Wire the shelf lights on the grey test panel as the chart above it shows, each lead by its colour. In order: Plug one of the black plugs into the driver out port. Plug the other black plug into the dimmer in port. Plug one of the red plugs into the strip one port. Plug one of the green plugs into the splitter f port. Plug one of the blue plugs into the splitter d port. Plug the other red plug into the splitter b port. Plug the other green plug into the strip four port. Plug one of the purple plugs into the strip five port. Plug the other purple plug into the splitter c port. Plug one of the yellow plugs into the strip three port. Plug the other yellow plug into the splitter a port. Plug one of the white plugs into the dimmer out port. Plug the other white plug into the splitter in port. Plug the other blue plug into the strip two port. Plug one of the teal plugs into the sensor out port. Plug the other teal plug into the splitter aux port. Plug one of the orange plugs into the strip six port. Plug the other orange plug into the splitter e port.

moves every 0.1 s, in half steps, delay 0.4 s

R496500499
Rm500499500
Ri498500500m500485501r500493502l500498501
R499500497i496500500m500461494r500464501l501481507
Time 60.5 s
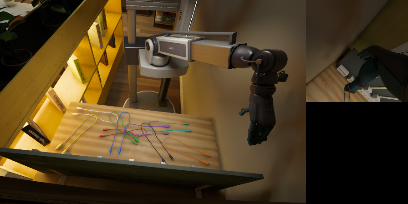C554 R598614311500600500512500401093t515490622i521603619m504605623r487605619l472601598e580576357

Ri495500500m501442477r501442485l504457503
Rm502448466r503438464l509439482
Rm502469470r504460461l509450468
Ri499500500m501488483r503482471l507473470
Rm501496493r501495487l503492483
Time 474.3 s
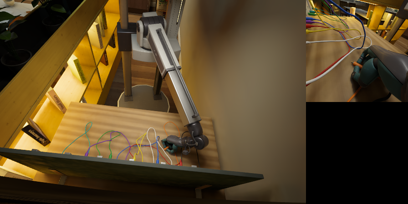C554 R540725325465588469433500574000t519538602i519559602m507532576r492529570l483531560e569676344

R530460531500492500500t502515490i503487492m500500497r500500497l501500499
R524434529499492502500t502511493i502491495r500500497
R511416523496488505500t501507495i501494497
R501410517491482508500t501508495
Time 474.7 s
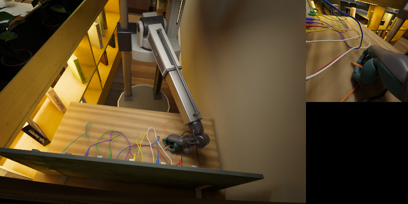C554 R543724327465588468432500573000t517538603i519559603m507532572r492528566l483531557e571675346

R493410515485478512500t502510494i502491495r500501498l500500501
R490412516483478513500t502512493i502489494
R492410516480478514500t502514491i502488492
R492410518478480514500t502516490i502486491
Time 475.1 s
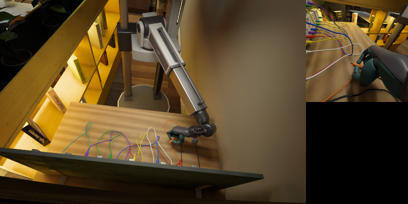C554 R547709333466586463426500567000t517538603i519559603m507532570r492528564l484531556e576664356

R494410519478482514500t503517489i503485490
R492408518481486513500
R489406520485490508500t504519488i502485490
R489406520490494505500
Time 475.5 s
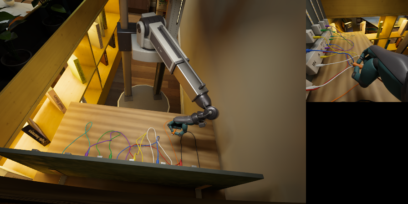C554 R546688336466577446416500553000t517538603i521559603m507532569r492529564l483531556e576650370

R489406521
R487406521
R487406521
R489406521497500501500
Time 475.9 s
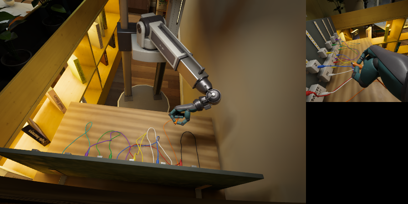C554 R545667341467567434411500545000t517538604i519558603m507532569r492529564l483531556e574637383

R490406522495500503500
R494406523494500504500
R498406525492500504500
R500406525490502505500
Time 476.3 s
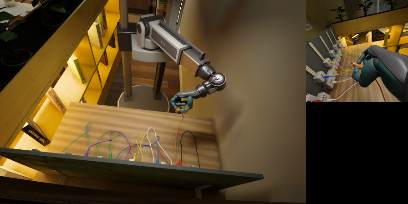C554 R542647346467566433410500544000t518538604i519558603m507532569r492529564l483531556e572620390

R502406526489502507500
R502406526489500507500t503519487i503485491
R502406526490500505500
R502406526490502505500
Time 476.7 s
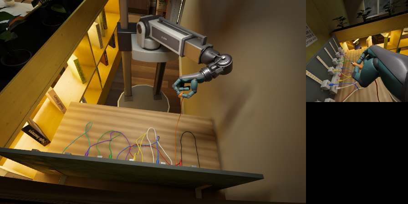C554 R542626352466562430410500544000t518538604i519558603m507532569r492529564l483531556e571605396

R490408522490500505500
R468414519492500506500
R443426512494500504500
R424442506
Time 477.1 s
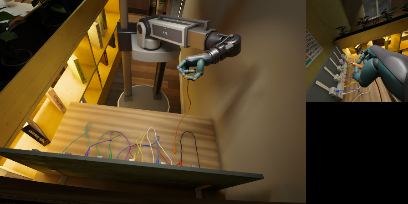C554 R543605358463556425410500544000t517538604i519559603m507532569r492529564l483531556e573590403

R413456502497502501500
R409464501
R406476496500500500500
R404492491503500499500t504519486
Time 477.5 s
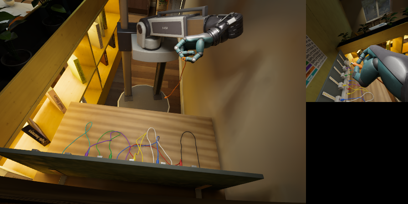C554 R534587362462551423410500544000t517538604i519559604m507532569r492529564l483531556e568577408

R407514488507502498500
R415538482509502497500
R422554476510500495500
R426562475510500495500
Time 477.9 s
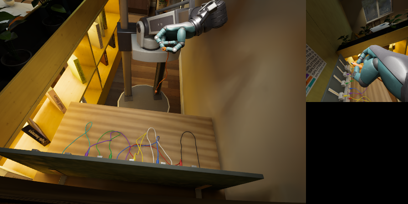C554 R515580363462551423410500544000t517538604i519559604m507532569r492529564l483531556e552571410

R428564476513500494500
R428564476513500494500
R426564475513500494500
R428566476513500494500
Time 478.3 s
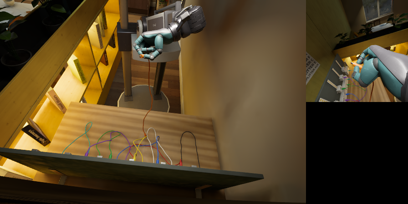C554 R497589359464557426410500544000t518538604i519559604m507532569r492529564l483531556e536575407

R429564474513502494500
R429564474512502496500
R429566474510500495500
R429566472508500494500
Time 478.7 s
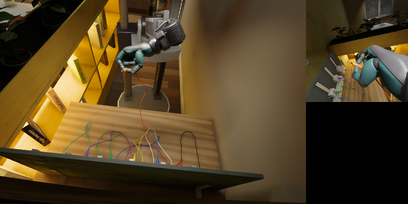C554 R481603355466565432410500544000t518538604i519559604m507532569r492529564l483531556e522583402

R430564470508500496500
R431564466
R432564464
R434564465
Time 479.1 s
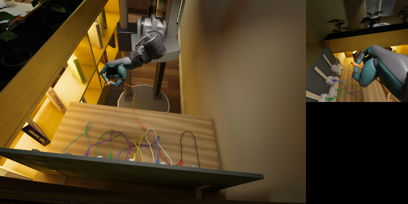C554 R465617350469571437410500544000t518538604i519559604m507532569r492529564l483531556e509592395

R434564463501498498500
R435566461502496494500
R438568460503494492500
R443568457504488487500
